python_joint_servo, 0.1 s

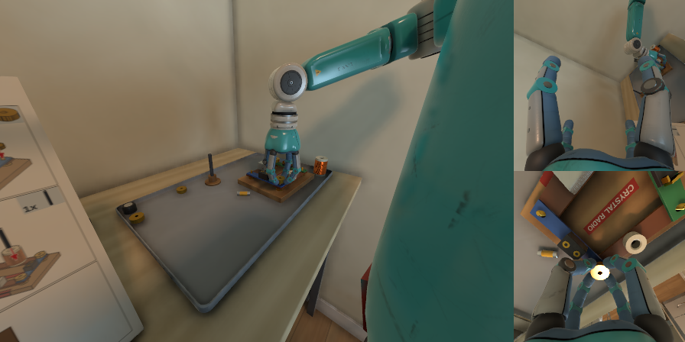R joints 40 93 -56 125 -96 70 45, 333 -415 56, 1 0 -100, -100 1 -1, 20, tips 0 -15 123, 16 0 123, 0 18 122, -17 0 123. L joints 63 39 -28 138 -121 51 -73, 339 -20 425, 28 -96 -7, -92 -25 -29, 126, tips 0 73 123, 73 0 123, 0 -73 123, -73 0 123. Torso joints 422. Base. Head -51 24. Camera 135 -73 249, 57 -71 -41, -78 -62 0
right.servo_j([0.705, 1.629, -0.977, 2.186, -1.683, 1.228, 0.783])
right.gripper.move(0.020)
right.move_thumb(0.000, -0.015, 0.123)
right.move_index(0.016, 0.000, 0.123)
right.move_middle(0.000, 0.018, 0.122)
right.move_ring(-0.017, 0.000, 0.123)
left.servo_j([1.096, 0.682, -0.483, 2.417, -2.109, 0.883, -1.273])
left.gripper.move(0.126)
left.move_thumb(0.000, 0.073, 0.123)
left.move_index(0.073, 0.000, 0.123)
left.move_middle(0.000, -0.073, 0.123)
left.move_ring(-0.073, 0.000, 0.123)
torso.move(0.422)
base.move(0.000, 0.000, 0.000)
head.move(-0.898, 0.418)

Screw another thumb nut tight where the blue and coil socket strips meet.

right.servo_j([0.689, 1.619, -0.955, 2.188, -1.691, 1.244, 1.317])
right.gripper.move(0.005)
right.move_thumb(0.000, -0.003, 0.117)
right.move_index(-0.002, -0.003, 0.113)
right.move_middle(0.001, 0.003, 0.115)
right.move_ring(0.000, -0.003, 0.114)
left.servo_j([1.092, 0.683, -0.483, 2.419, -2.111, 0.882, -1.275])
head.move(-0.896, 0.416)
